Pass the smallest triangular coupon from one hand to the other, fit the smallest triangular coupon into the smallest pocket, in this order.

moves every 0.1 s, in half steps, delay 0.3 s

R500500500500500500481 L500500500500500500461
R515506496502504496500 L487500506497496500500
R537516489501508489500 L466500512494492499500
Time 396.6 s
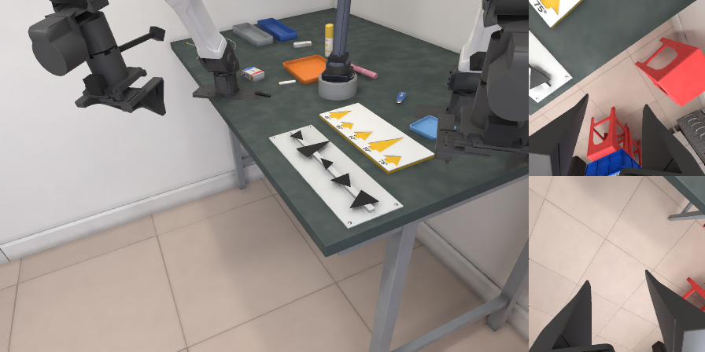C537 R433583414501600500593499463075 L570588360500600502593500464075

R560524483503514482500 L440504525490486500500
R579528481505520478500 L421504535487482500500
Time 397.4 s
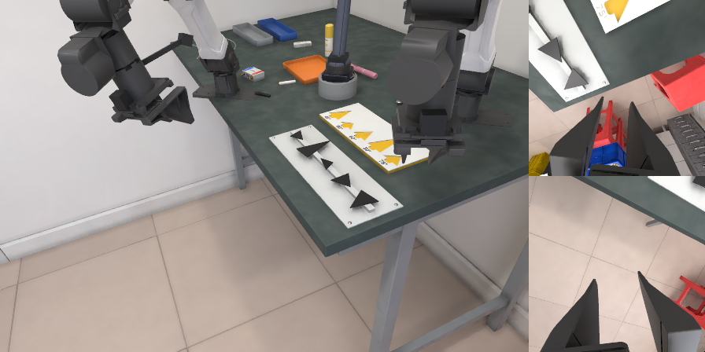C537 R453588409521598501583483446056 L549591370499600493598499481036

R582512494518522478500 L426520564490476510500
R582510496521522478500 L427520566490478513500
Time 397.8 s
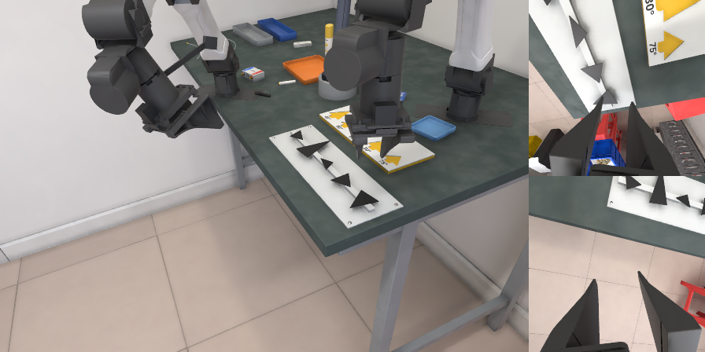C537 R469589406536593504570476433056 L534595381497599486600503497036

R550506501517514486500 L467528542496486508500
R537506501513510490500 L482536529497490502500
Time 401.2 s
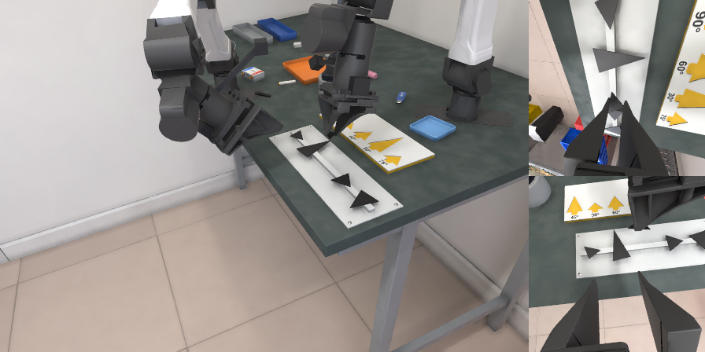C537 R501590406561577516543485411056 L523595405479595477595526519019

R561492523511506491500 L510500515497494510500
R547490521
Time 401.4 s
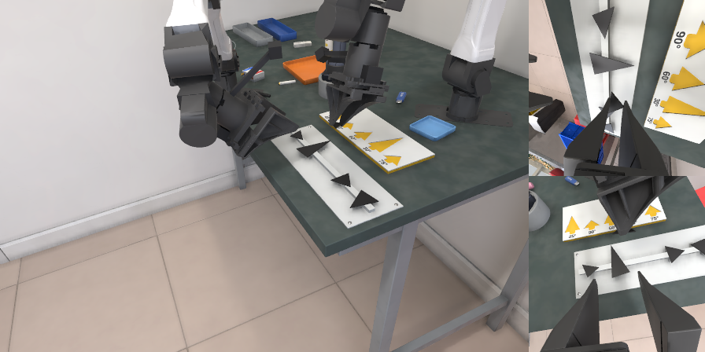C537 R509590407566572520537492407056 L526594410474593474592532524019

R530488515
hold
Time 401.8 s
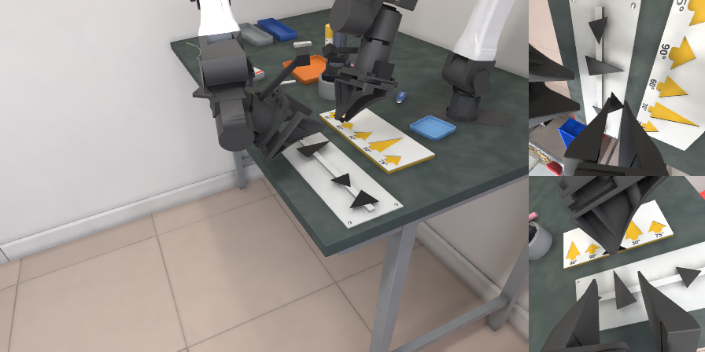C537 R521591411570567523532500405056 L529594414470591472588538527019

R532496511488500497496
R554498516476500496500
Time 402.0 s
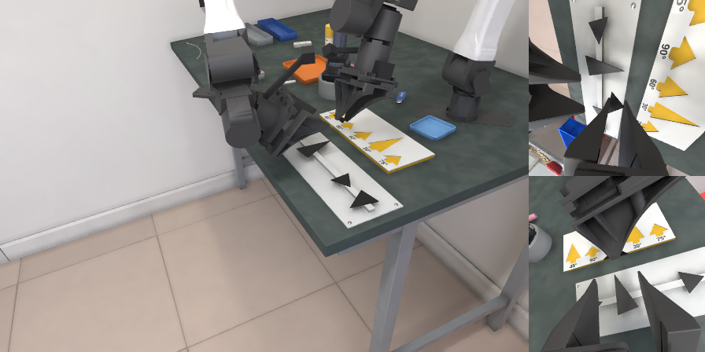C537 R523591411570567523532499405056 L529594414470591472588538527019

R548498518479500496500
hold
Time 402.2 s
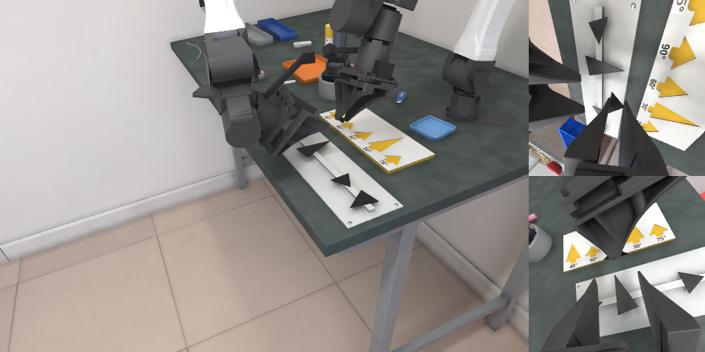C537 R523591411570567523532499405056 L529594414470591472588538527019

hold
hold
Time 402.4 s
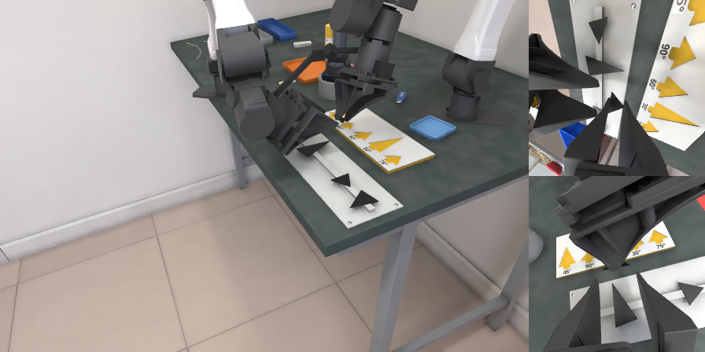C537 R529592413571568517532491406052 L529594414470591472588538527019

hold
R500494503
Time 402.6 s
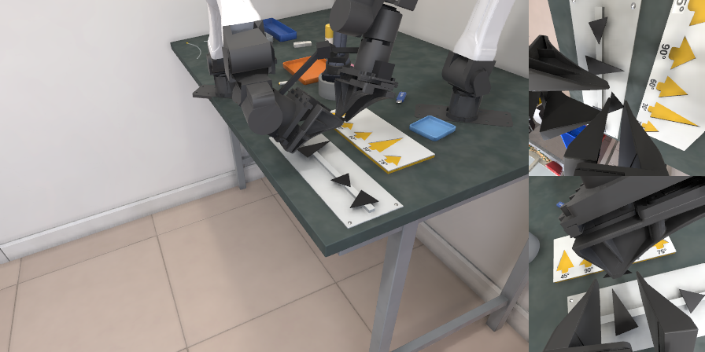C537 R530592413572568516532489406052 L529594414470591472588538527019

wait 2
R508498501498500501496
R518500503500500503500
R517500502
hold
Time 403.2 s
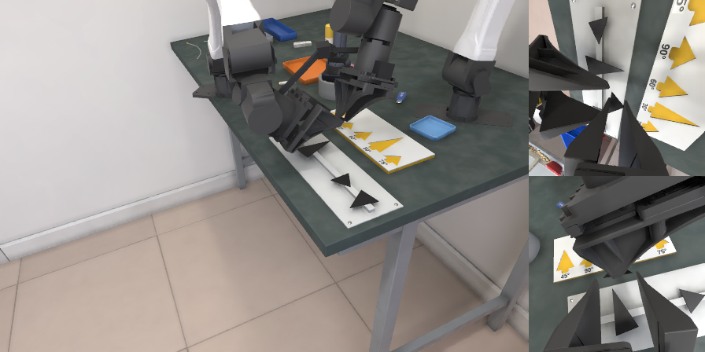C537 R530592413572568516532489406052 L529594414470591472588538527019

hold
hold
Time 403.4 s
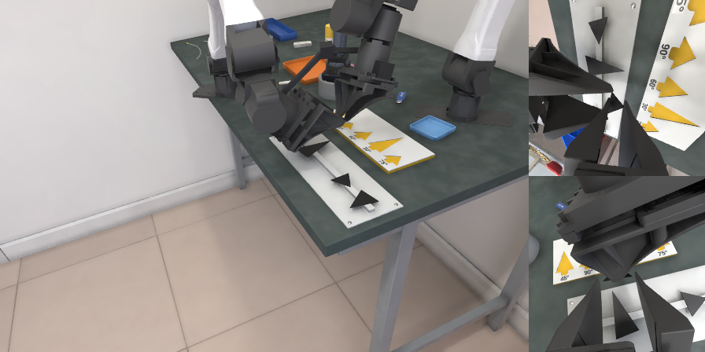C537 R532592414571568516532489406048 L529594414470591472588538527019

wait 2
R502500499498500501497
hold
R502500496498502501497
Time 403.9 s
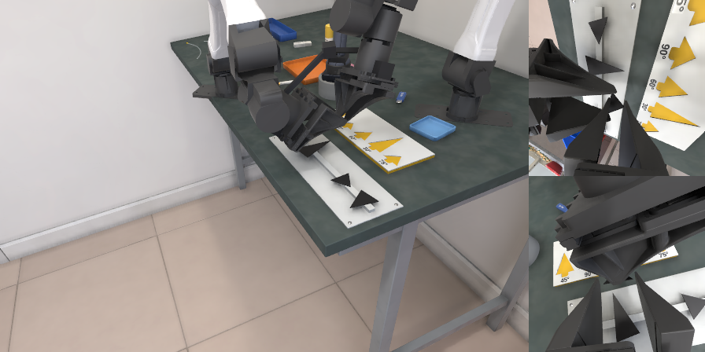C537 R533592414571568516532490406048 L529594414470591472588538527019

hold
R502500499498500501497
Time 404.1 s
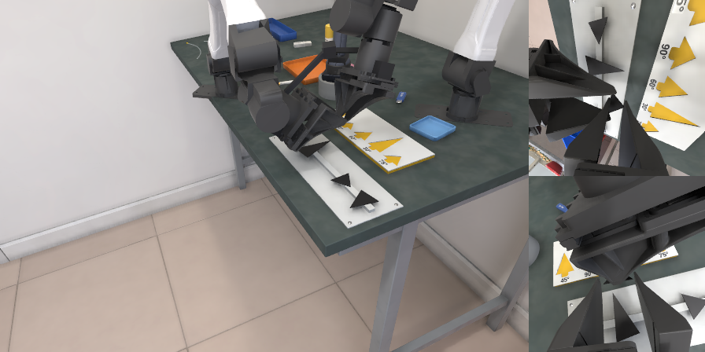C537 R533592414571568516532490406045 L529594414470591472588538527019

hold
R500500500498500501497
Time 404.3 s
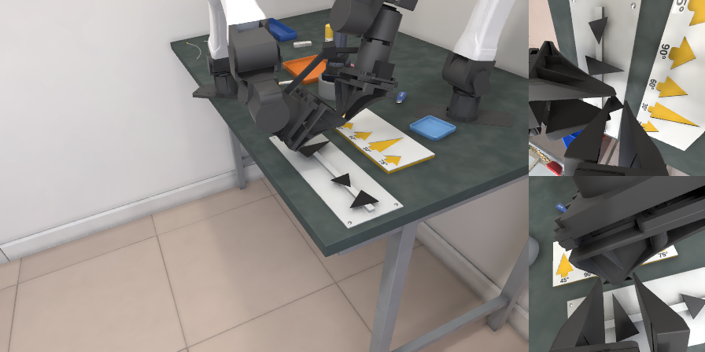C537 R533592414571568516531490406043 L529594414470591472588538527019

hold
hold
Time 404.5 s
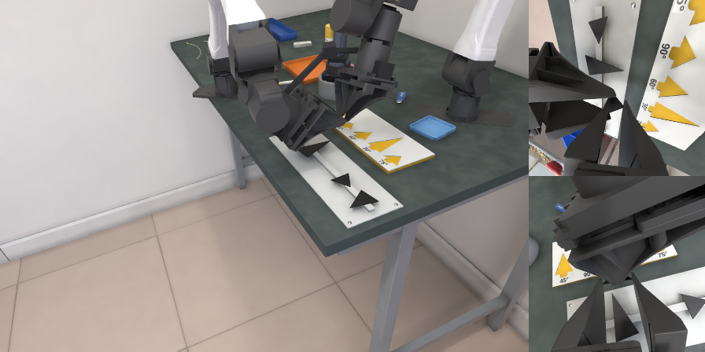C537 R533592414571568516531490406040 L529594413470591472588538527019

hold
L500498500498500501510
L500498500498500501508
hold
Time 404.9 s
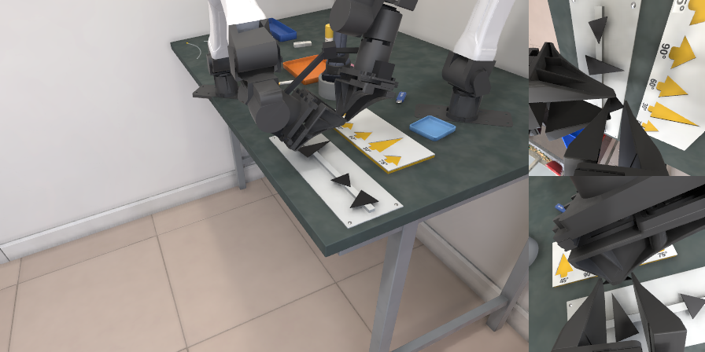C537 R533592414571568516531490406039 L529594413470591472588538527019

hold
hold
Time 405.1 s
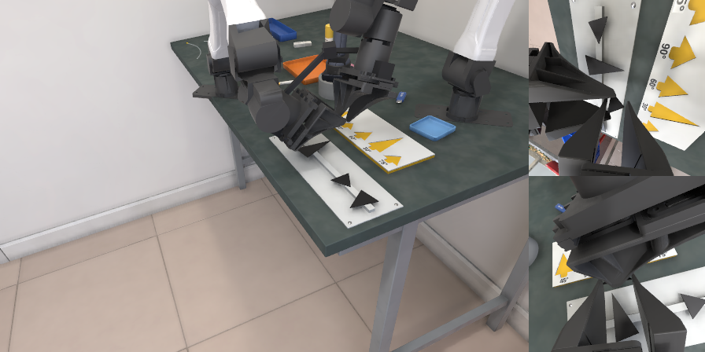C537 R533592414571568516531490406039 L529594413470591471588538527029

hold
L501488502
L506468501498502501500
L513454490498506494500
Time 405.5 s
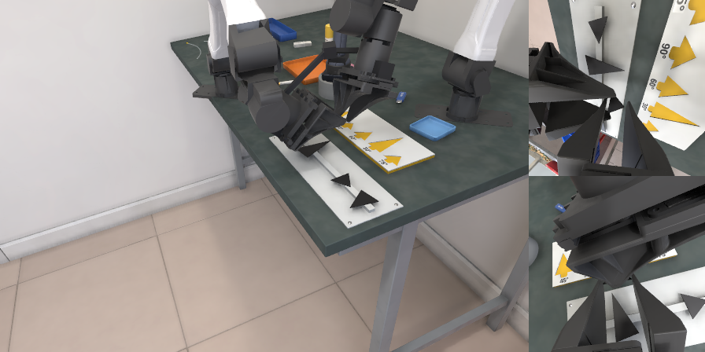C537 R533592414571568516531490406039 L529594413470591471588538527027

L516446469498514484500
L523450449500520477500
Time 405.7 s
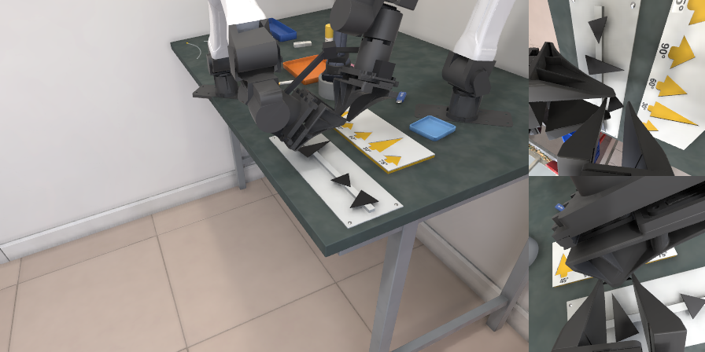C537 R533592414571568516531490406039 L530594414470591472589538527027

L530464435502522473500
L535478431504522473500
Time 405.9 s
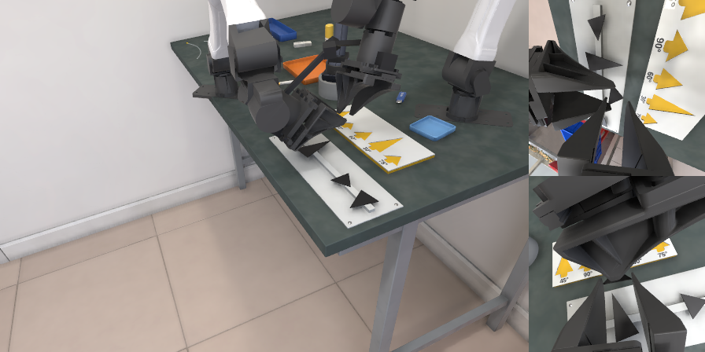C537 R533592414571568516531490406039 L531589413472592472590535524027

L535486429506524475500
R502498506498500504500 L539490423508526478500
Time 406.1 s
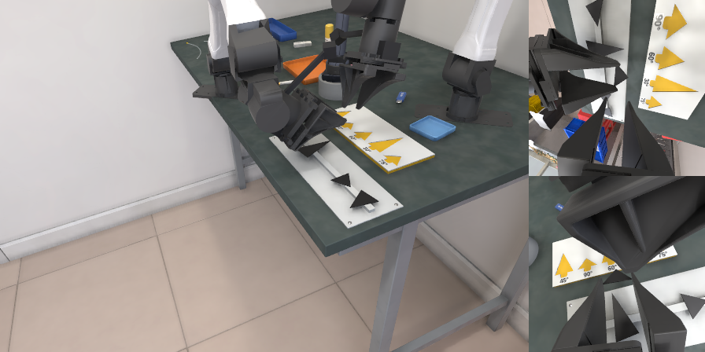C537 R533592414571568516531490406039 L533584407478594473594528518027

R504498515499498508500 L542494421509526480500
R511498530501496517500 L548498419512526483500
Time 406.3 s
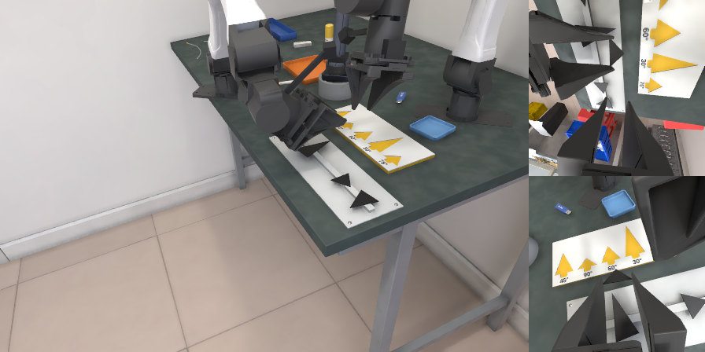C537 R533592414571568516531490406039 L537583400484596475598519511027

R516502546500494526500 L552502415513526484500
R518506555498494532500 L550504425513522487500
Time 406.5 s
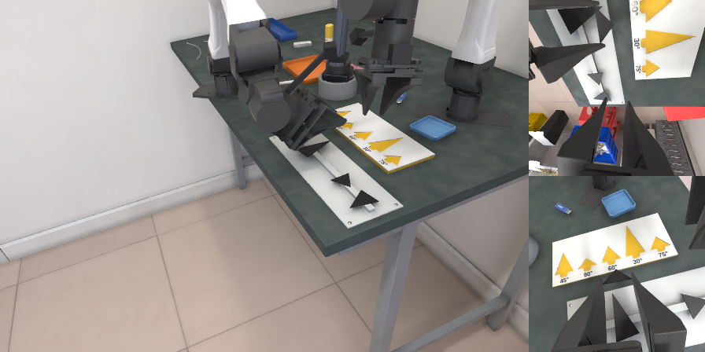C537 R533592414570569516531490406039 L541582392489597479599512502027

R515510557496494534500 L541506442511518491500
R510514554495496532500 L530504464508512494500
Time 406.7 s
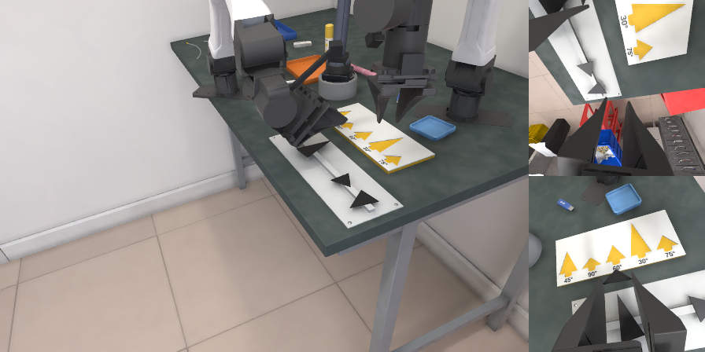C537 R534592417565573518534493406039 L545582384493598483600506494027

R504516543493496526500 L513502482
R501526533496496521500 L504502492
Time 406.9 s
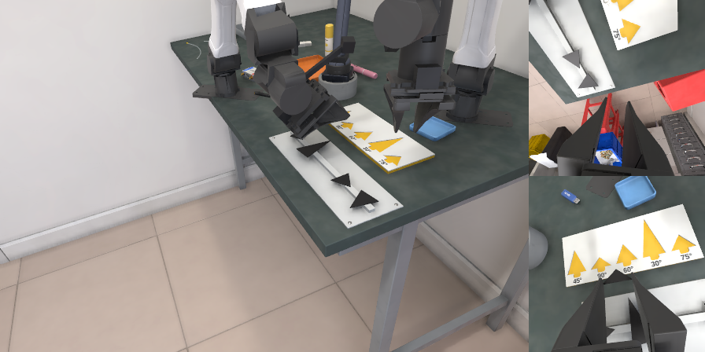C537 R536593423557580519537497407039 L550582377496599487599502487027

R500538523497498515500 L500502497503500500500
R501536514499498511500
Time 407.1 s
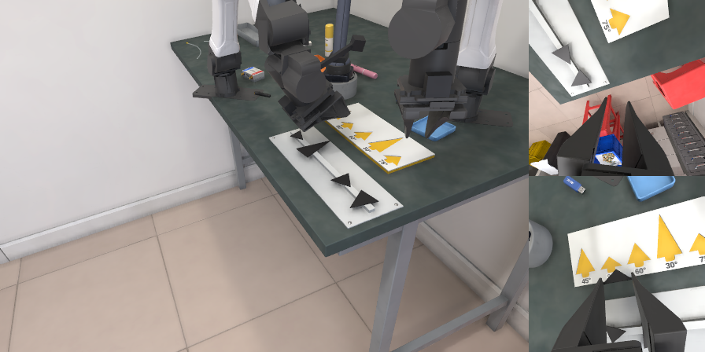C537 R537595428548586519538499408039 L552583374498599489599500483027

R501522507
hold
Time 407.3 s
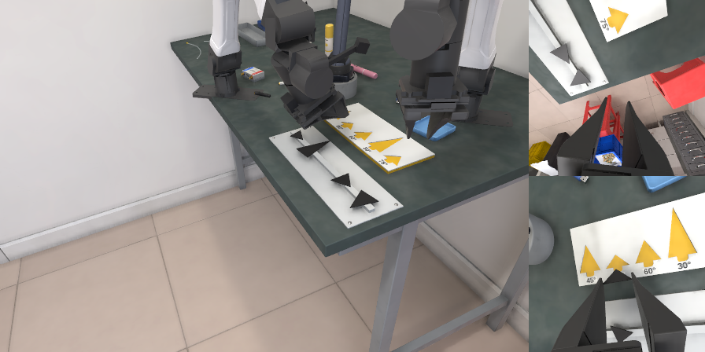C537 R537598430542589519540501408039 L553583374498599489599500483027

R500510500
hold
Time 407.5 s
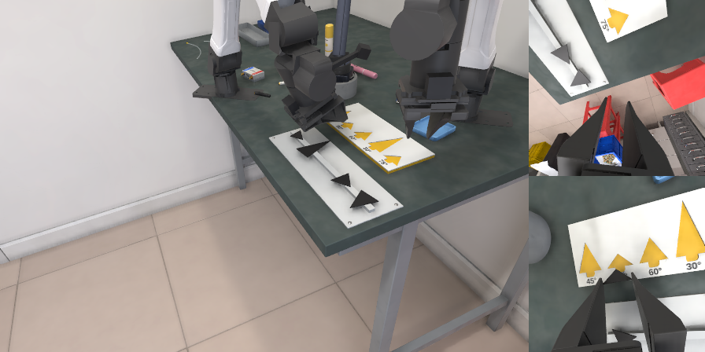C537 R538600432540590519540501408039 L553583374498599489599501483027

R510512503494502499500
R528516506484504492500
R532512508480504491500
R519500505485502491500
